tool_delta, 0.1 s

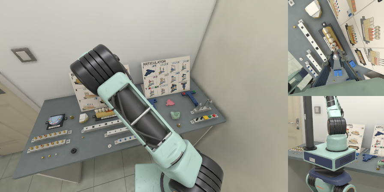R -249 609 491, 0 100 0, -2 0 100, 16. Base. Camera 741, 0 74 67, 100 0 0

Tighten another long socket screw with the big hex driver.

R500500501500499538484 B500500500
